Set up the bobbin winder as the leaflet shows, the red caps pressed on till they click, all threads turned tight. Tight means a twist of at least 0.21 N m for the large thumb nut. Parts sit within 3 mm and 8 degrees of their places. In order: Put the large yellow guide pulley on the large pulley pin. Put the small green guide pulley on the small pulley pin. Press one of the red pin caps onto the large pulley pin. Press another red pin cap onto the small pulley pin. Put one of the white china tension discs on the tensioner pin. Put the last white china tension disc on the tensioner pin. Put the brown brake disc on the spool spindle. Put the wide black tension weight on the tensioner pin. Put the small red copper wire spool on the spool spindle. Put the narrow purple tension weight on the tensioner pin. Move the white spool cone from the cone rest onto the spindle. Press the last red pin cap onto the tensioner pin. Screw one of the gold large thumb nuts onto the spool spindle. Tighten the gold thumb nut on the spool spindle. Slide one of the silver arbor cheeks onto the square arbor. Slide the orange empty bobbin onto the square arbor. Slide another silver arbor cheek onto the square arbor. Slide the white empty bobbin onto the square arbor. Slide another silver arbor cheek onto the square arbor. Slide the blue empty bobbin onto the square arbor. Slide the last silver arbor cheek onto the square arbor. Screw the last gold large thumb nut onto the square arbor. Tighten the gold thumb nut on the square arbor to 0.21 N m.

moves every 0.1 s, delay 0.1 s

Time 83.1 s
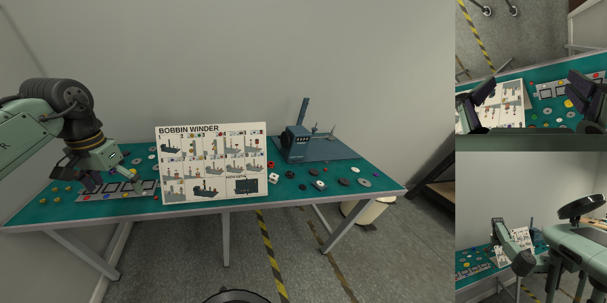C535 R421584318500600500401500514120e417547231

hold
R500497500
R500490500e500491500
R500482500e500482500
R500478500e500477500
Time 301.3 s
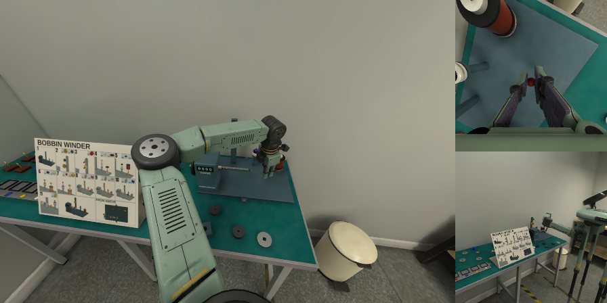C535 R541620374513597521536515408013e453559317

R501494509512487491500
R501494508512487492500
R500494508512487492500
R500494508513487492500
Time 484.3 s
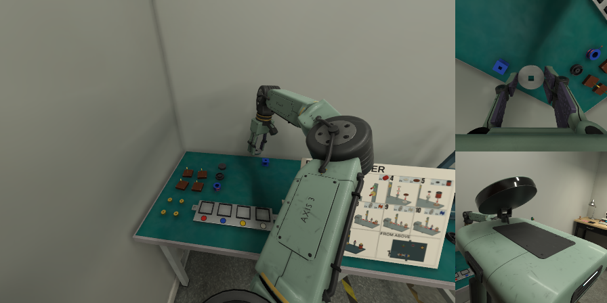C535 R532602394492600499411492455048e549542306

R521460465497502507500e524493471
R520461466497502507500
R520460466498502508500
R520461466498503508500
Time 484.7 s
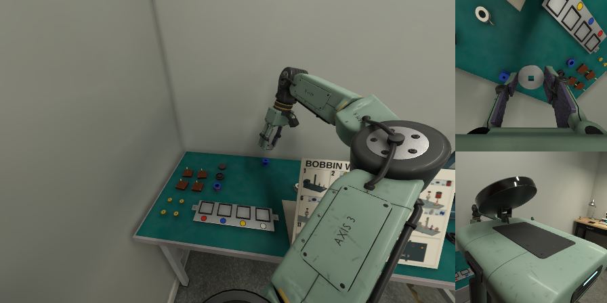C535 R541585379482598497411482458048e559539294

R520461466498503507500
R520461466498502507500
R519463468498502507500e509496480
R518465471498502507500e508500484
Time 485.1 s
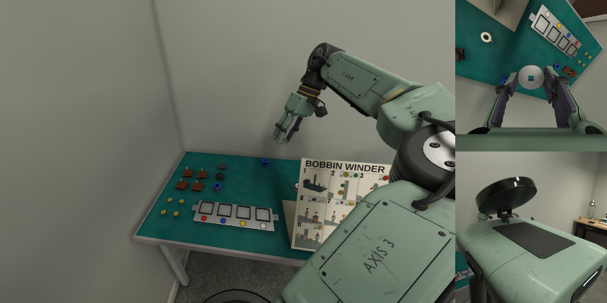C535 R550567364470595497412471462048e565533279

R513475478498501505500e506501489
R509482485499501504500
R504492493499500502500
R502498498
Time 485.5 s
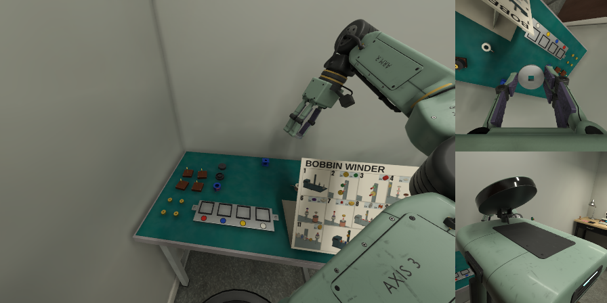C535 R554559357465594496413466464048e567533276

hold
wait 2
B500499500
B500497500
B501494500
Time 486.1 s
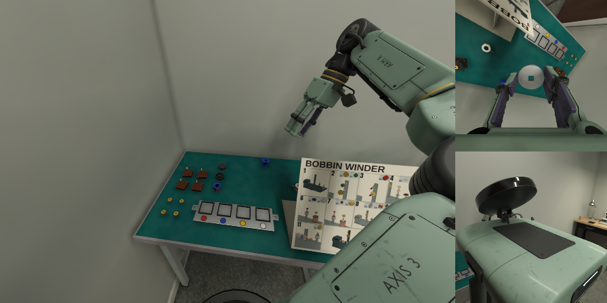C535 R554559357465594495413466463048e567533276

B501492500
B502490500
B502488500
B502485500
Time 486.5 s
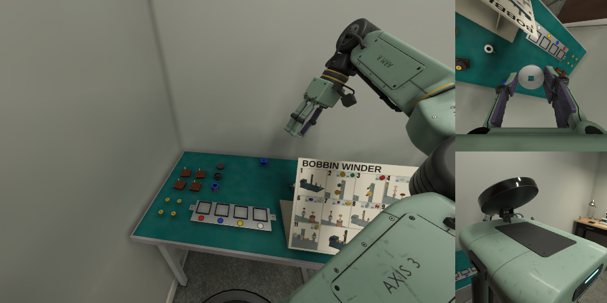C535 R554559357465594495413466464048e567533276

B502483500
B502481500
B503479500
B503477500
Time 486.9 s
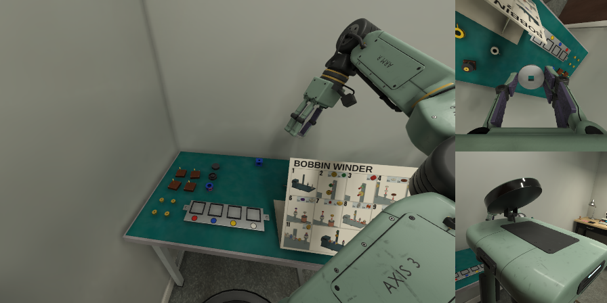C535 R554559357465594495413466463048e568533276

B504475500
B504473500
B504470500
B504469500
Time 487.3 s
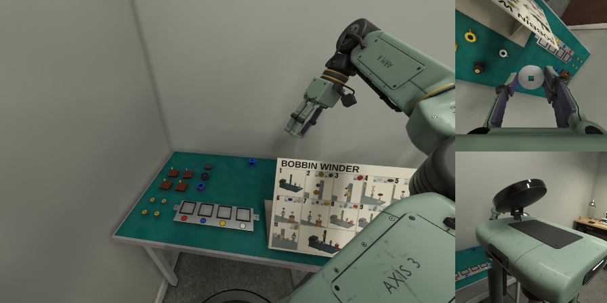C535 R554559357465594495413466463048e567533276

B504468500
B505465500
B505464500
B505463500
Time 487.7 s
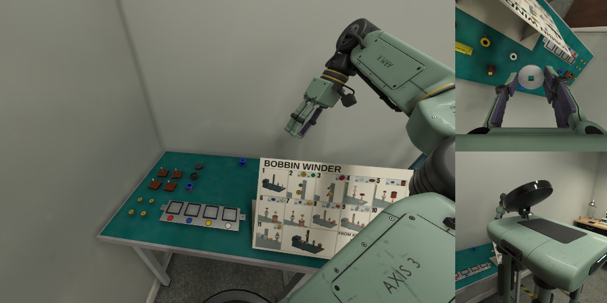C535 R554559357465594495413466463048e567533276

B505461500
B505459500
B505458499
B506458499
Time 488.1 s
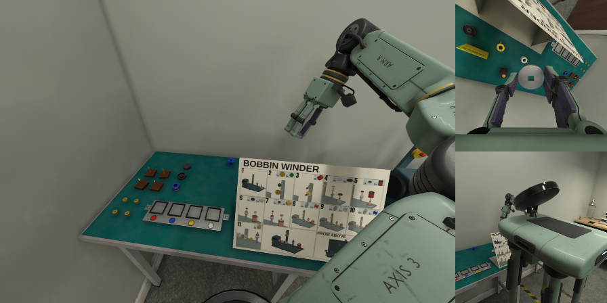C535 R554559357465594495413466463048e569533276

B506456500
B506456500
B506454500
B507453500
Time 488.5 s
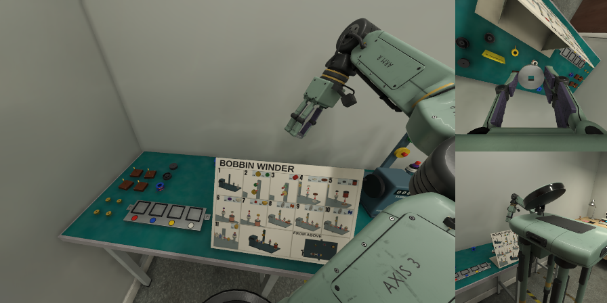C535 R554559357465594495413466464048e569533276

B507453500
B506452500
B506452500
B506452500
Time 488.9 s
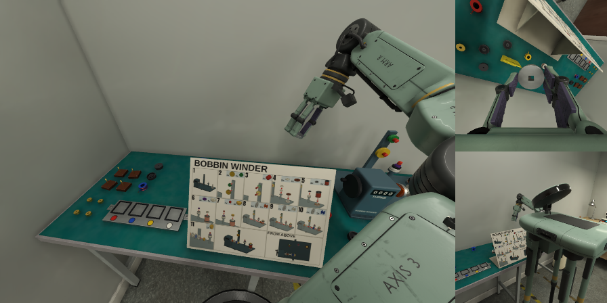C535 R554559357465594495413466463048e569533276

B507451500
B507451500
B507451500
B506452500
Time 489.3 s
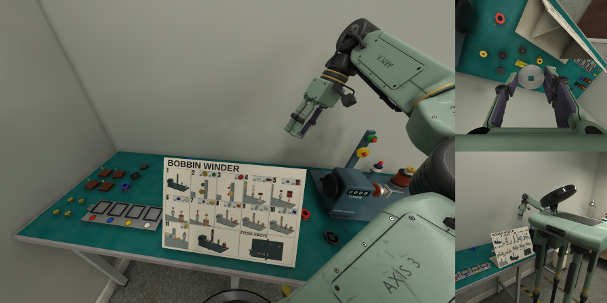C535 R554559357465594495413466464048e569533276

B506451500
B506453499
B507452500
B507452500
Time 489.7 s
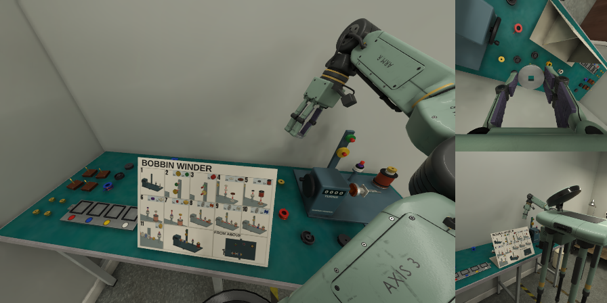C535 R554559357465594495413466463048e567533276

B507453500
B506455500
B506455500
B506456500
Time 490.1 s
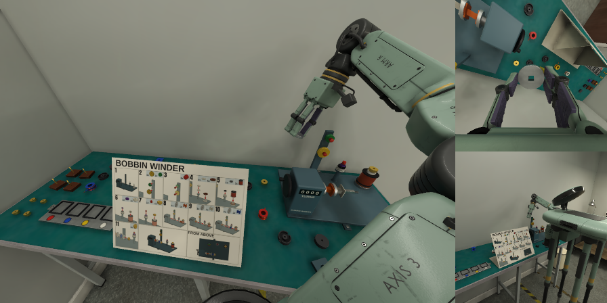C535 R554559357465594495413466464048e569533276

B506457499
B505458500
B505459500
B505462500
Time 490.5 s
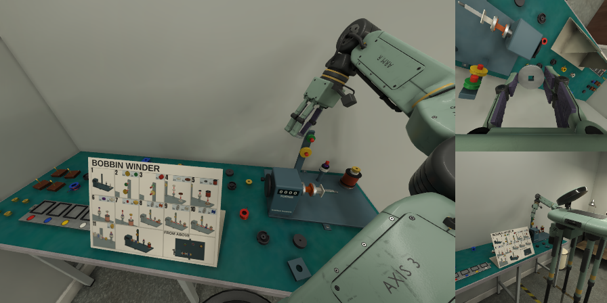C535 R554559357465594495413466463048e567533276

B505462500
B505463500
B505465500
B505468500
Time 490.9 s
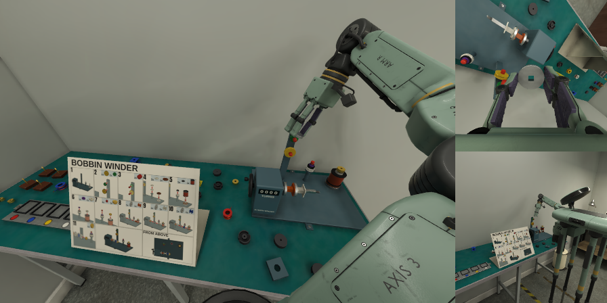C535 R554559357465594495413466463048e568533276

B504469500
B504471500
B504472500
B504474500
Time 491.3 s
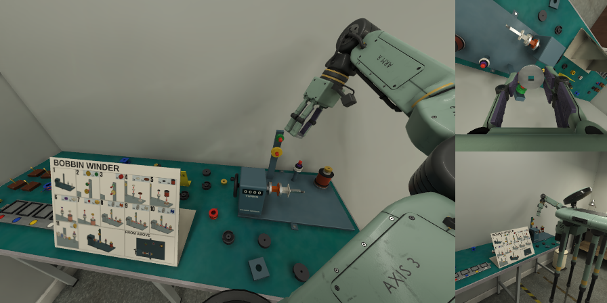C535 R554559357465594495413466463048e568533276

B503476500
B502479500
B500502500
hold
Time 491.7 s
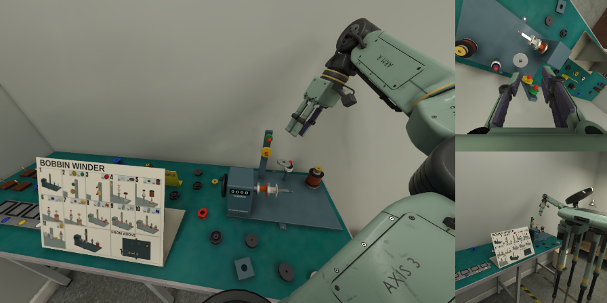C535 R554559357465594495413466463040e565533276

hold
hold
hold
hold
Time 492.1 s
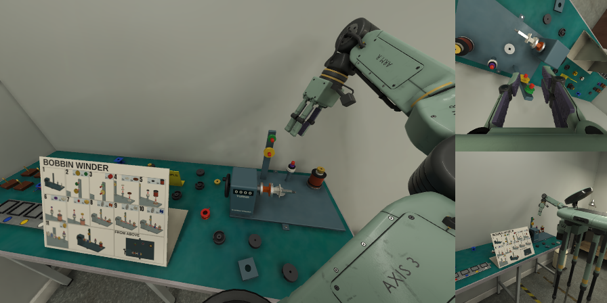C535 R554559357465594495413466464040e566533276

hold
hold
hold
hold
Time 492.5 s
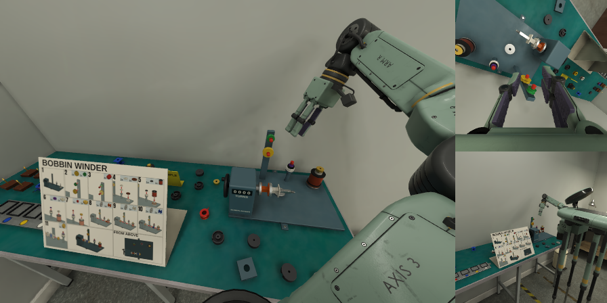C535 R554559357465594495413466463040e566533276

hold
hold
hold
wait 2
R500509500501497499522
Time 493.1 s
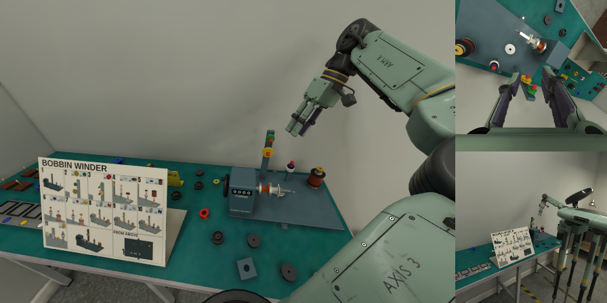C535 R554559357465594495413466463040e567533276

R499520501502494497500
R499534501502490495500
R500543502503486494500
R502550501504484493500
